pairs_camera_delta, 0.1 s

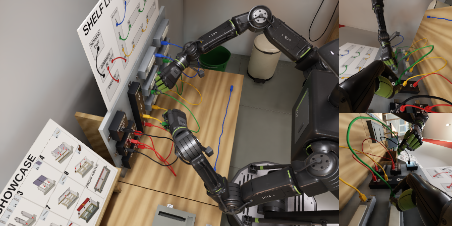R -56 -94 1148, -73 45 51, -16 62 -77, 0, tips 18 35 123, 16 57 126, 6 45 62, -10 43 56, -22 42 50. L -8 41 1013, -54 14 83, -25 92 -31, 2, tips 15 -34 124, 16 -57 125, 7 -45 62, -10 -43 55, -22 -42 50. Base. Camera 1066, -5 -60 -80

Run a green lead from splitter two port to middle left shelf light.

R: position x=-5 y=-2 z=+3 rotation rx=+0.3 ry=-1.3 rz=-0.9 grip=-1 thumb thumb_x=+2 thumb_y=+29 thumb_z=-13 index index_x=+5 index_y=-31 index_z=-16 middle middle_x=+0 middle_y=+0 middle_z=+0 ring ring_x=+0 ring_y=+0 ring_z=+0 little little_x=+0 little_y=+0 little_z=+0 | L: position x=+0 y=+0 z=+0 grip=-2 thumb thumb_x=+1 thumb_y=-13 thumb_z=-4 index index_x=+2 index_y=+14 index_z=-5 middle middle_x=+0 middle_y=+0 middle_z=+0 ring ring_x=+0 ring_y=+0 ring_z=+0 little little_x=+0 little_y=+0 little_z=+0 | base forward=+0 left=+0 turn_left=+0.0
